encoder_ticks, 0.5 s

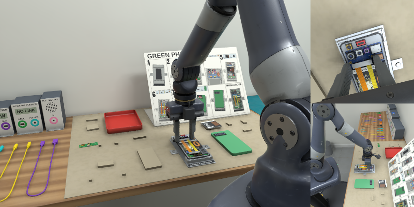R joints 13 35 106 0 39 14, 422 -83 34, 0 0 -100, -45 -89 0, 40. Torso joints 469. Base. Camera -87 488 427, 71 -62 -34, -67 -74 -3
2196,2443,3258,2046,2491,2209,40,469,0,0,2048

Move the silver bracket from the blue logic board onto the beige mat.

2195,2445,3256,2046,2491,2210,0,469,0,0,2048
